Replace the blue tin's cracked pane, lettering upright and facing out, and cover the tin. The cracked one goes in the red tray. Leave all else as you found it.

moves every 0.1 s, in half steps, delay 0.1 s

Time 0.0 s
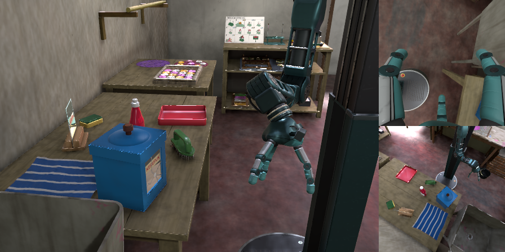C523 R555610423482589458408500539148t500416653i573542653m427542653e587576506

hold
R498502498502494502500t500506500i495497500m505497500
R495506493503488507500t500512500i490494500m510494500
R492512488506480510500i490494500m510494500
R489514483507472514500t500509500i491495500m509495500
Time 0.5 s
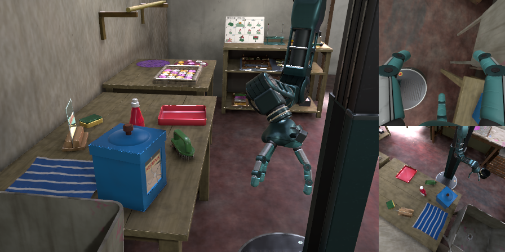C523 R554611422482589458405495531131t500426653i564537653m436537653e585575503

R485516483507468516500t500506500i491495500m509495500
R485516483509466516500t500505500i491495500m509495500
R485516483509466516500t500505500i491495500m509495500
R487514483509466516500t500507500i491495500m509495500
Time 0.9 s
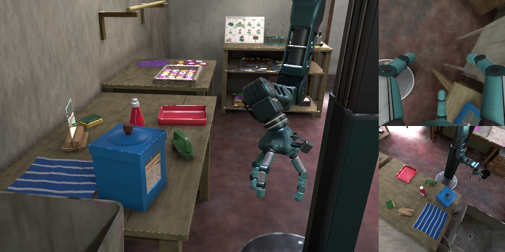C523 R551614418481589459402484509114t500433653i555532653m445532653e582574498

R487514483509468516500t500508500i490495500m510495500
R487514483507468516500t500508500i490494500m510494500
R485514484507466516500t500508500i490494500m510494500
R487512485507466516500t500508500i490494500m510494500
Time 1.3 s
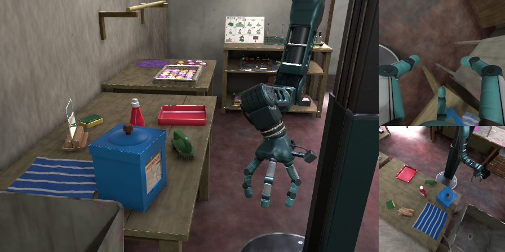C523 R548618415481589459405472484091t500442653i544526653m456526653e578571491

R487510485506468518500t500508500i490494500m510494500
R487510485506468518500t500508500i489494500m511494500
R487510485507466516500t500511500i494497500m506497500
R487508485507466516500t500512500i495497500m505497500
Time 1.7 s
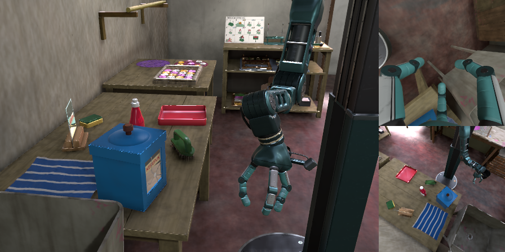C523 R545620411480589458418462457064t500453653i532518653m468518653e575568484

R486506487507468516500t500512500i496498500m504498500
R488506487506468518500t500502499i497498499m503498499
R488502487506466518500t500509497i486492495m514492495
R488500489507466516500t500504500i499500500m501500500
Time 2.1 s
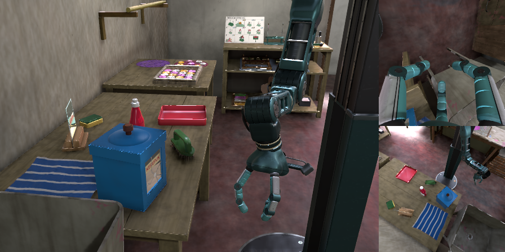C523 R543621408480588458435456439052t500462652i528516652m472516652e574566480

R488498491507468516500t500507499i493496498m507496498
R490498492509468516500t500515495i485491493m515491493
R490494492509466516500t500500501i504502501m496502501
R490492492507466516500t500497502
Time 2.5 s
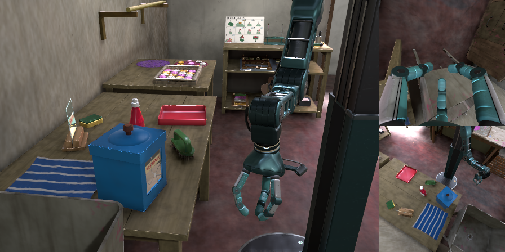C523 R540621406480588458458453422025t500475649i516509648m484509648e574564476

R491490494507466516500
R491486496507466516500
R491484496507466516500
R493482496507466516500
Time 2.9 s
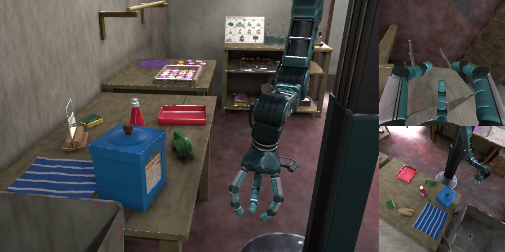C523 R538618405481588457488455412047t500468653i527516652m473516652e575562474

R493480496509466516500
R492478498509468514500
R494474499507468514500
R496472499507466516500
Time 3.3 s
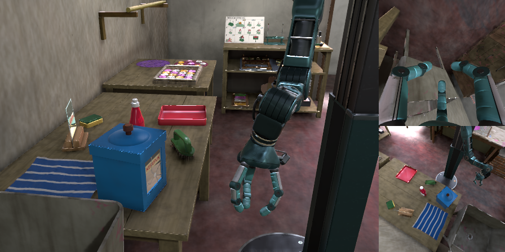C523 R536614404482589458512459409047t500468653i527516652m473516652e575562473

R498472502509466516500
R498468502509466514500
R499464504509466514500
R499462504509468516500
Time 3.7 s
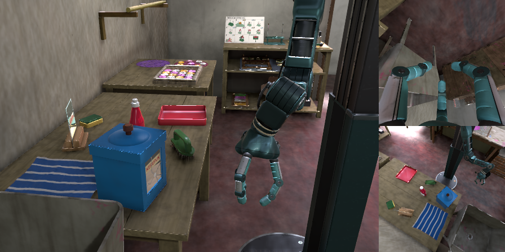C523 R536606405483590459542469415047t500468653i527516652m473516652e577563473

R501460504509468516500
R501458506509466514500
R501456506509466514500
R503456507509466516500
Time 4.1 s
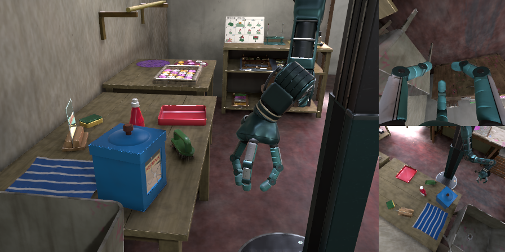C523 R536599406483590461562479425047t500468653i527516652m473516652e579563474

R503454507511466517500
R505454507511466517500
R505454507509468514500
R504456509509468514500
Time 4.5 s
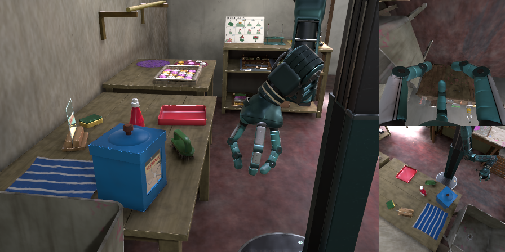C523 R537589407482591463581493442047t500468653i527516652m473516652e580564474

R502462509508474512500
R503472507504480509500
R502482502503488507500
hold
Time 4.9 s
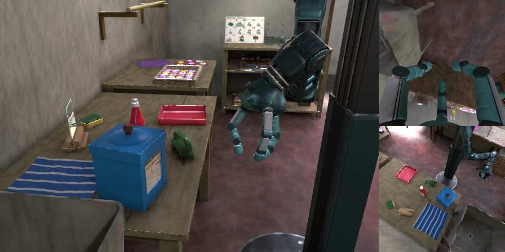C523 R537581409481591464590502457047t500468653i527516652m473516652e581565475

hold
hold
B500500497
B501500490
B502500480
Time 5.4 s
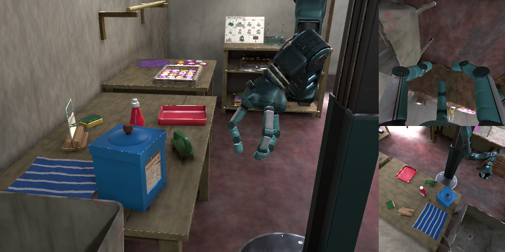C523 R537581409480591464590503458047t500468653i527516652m473516652e581565475

R498500502 B503500469
B503500460
B504500451
R498500502 B505500443
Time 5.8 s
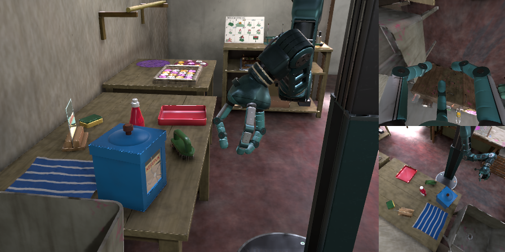C523 R525581417477591466586503449047t500468653i527516652m473516652e575565479

B506500436
B506500431
R500500502 B507500426
B507500422
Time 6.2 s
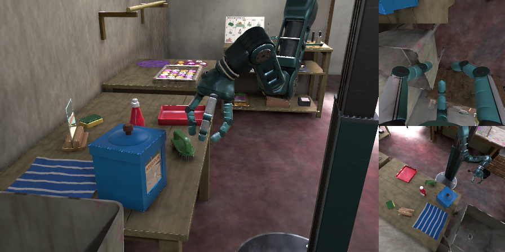C523 R508581434472591471576503435047t500468653i527516652m473516652e568565486

B507499419
R500498502 B507499418
B508499418
B508499420
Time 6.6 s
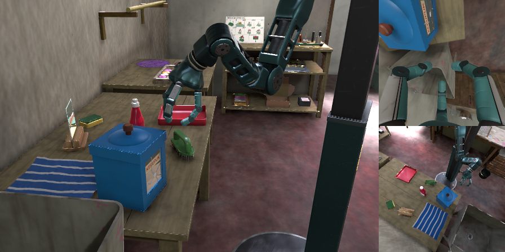C523 R488581462466591478558503419047t500468653i527516652m473516652e559565498

B507500422
B506500426
B506500431
B506500438
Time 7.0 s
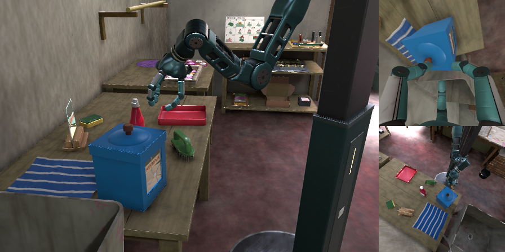C523 R476581494462591487538502408047t500468653i527516652m473516652e554565512

R502500499 B505500446
B504500454
B503500462
R500500497 B503500471
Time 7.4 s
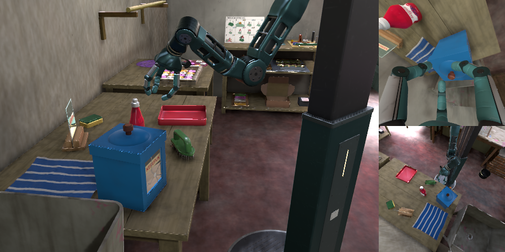C523 R472581520460591494521502402047t500468653i527516652m473516652e552565525

B502500482
R500500497 B501500492
R500500497 B505500498
B515500501
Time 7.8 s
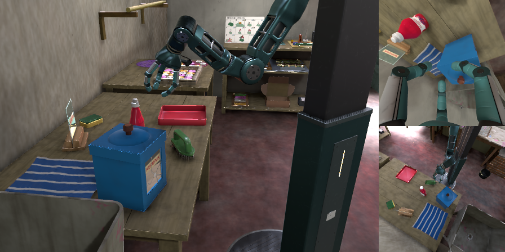C523 R472581526459591496516503401047t500468653i527516652m473516652e551565527

B528500501
B540500500
B550500499
B558500499
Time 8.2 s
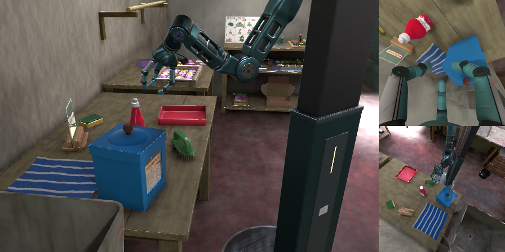C523 R467581533459591496516503401047t500468653i527516652m473516652e546565535

B563500499
B565500500
B564500500
B561500500
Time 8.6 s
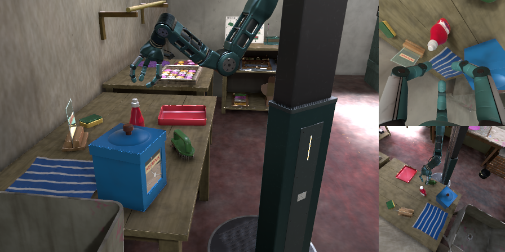C523 R451581560459591496516503401047t500468653i527516652m473516652e529565564

B555500500
B547500500
B537500500
B525500500
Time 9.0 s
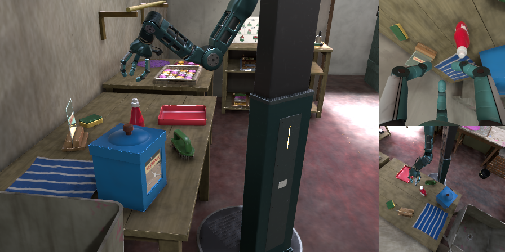C523 R440581578460591496516502401047t500468653i527516652m473516652e520565579

B512500500
B503500504
B500500513
B502500526
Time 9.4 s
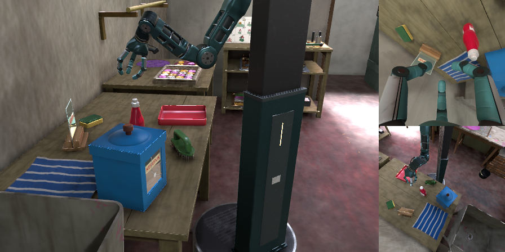C523 R437581583460591495517502401047t500468653i527516652m473516652e517565584

R499500499 B504500538
B506500548
B507500557
B508500565
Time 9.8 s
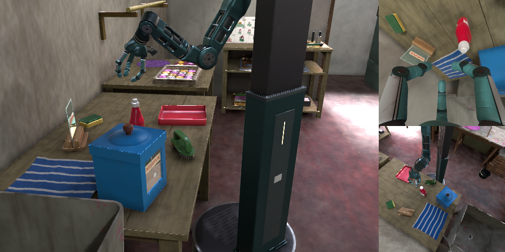C523 R437581571460591492526503404047t500468653i527516652m473516652e516564580

R502500496500498500500 B508500571
B508500576
B509500579
B509500579
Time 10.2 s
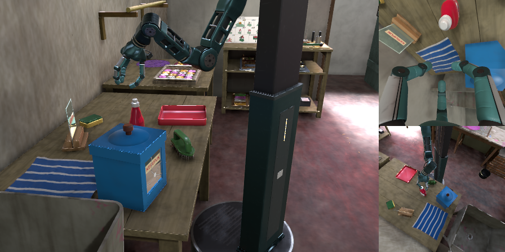C523 R440581543463591482549503413047t500468653i527516652m473516652e515565569

B509500578
B508500576
B508500571
B508500564
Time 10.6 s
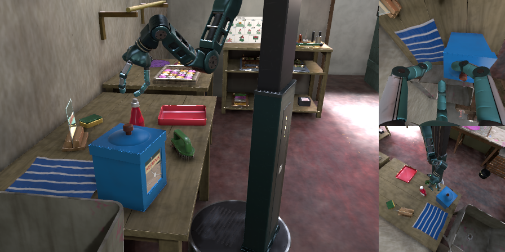C523 R448581520468591475565502424047t500468653i527516652m473516652e516565562

B507500556
B505500547
R498498502 B504500536
R500498502 B503500524
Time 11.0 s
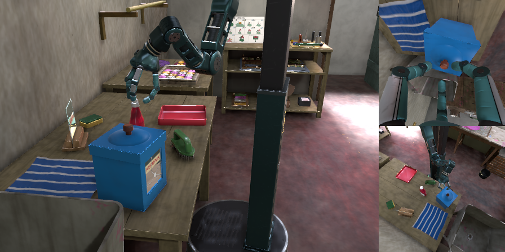C523 R459581503472591470577503437047t500468653i527516652m473516652e518565556

B502500512
R498500502500502500500
R498500502
hold
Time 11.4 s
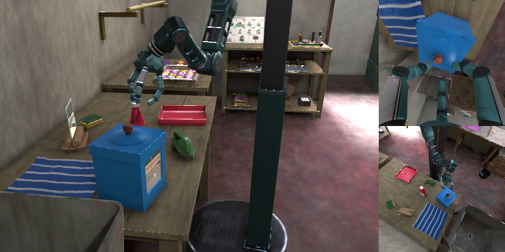C523 R462581498474591469580503440047t500468653i527516652m473516652e518564554

hold
hold
R482512482504498502500t500504500i498499500m502499500
R466526466506494504500t500504499i497498499m503498499
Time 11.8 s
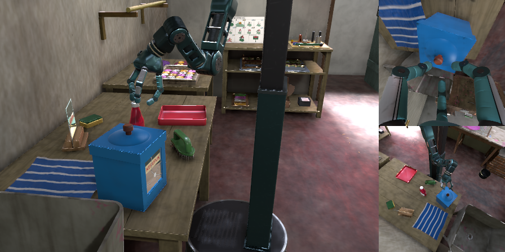C523 R461581498473591469580503440047t500468653i527516652m473516652e518564553

R456542456510492504500t500509498i490494497m510494497
R458556458512490506500t500501500i499500500m501500500
R472558472510492506500t500506498i494496498m506496498
R488554488506494504500t500500501i502501502m498501502
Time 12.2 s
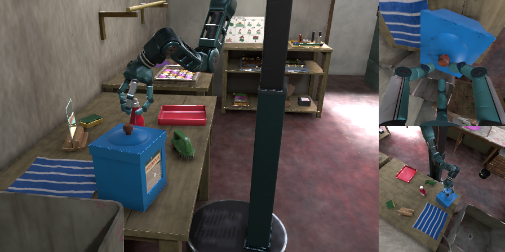C523 R453589491472593474583509444033t500475651i521512651m479512651e515561549

R498546498t500503501i498499502m502499502
R502538502500498502500i499499502m501499502
R502522500t500504500i502501500m503498500
R500510500t500505500m501500500
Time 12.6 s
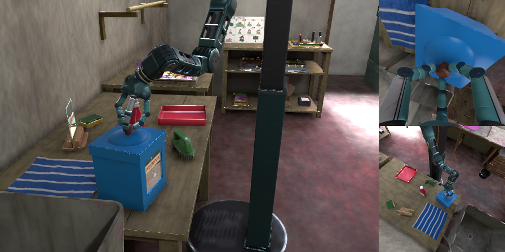C523 R452600489471593476584513447032t500477653i521512653m478513653e516561550

Rt500501499i498499499m503498499
Rt500506497i489494496m511494495
Rt500508496i485492495m514492494
Rt500510496i485492494m515491493
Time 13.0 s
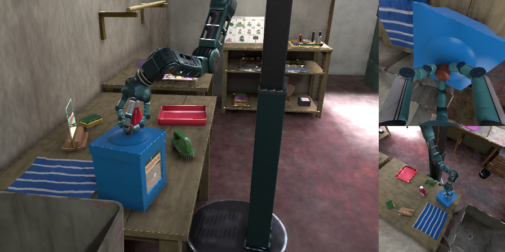C523 R452601489471593476584513447030t500479652i521512652m479512653e516561550

R500496500t500510496i485492494m516491493
R500482500
R500466500
R500456500t500510496i484491492m516491492
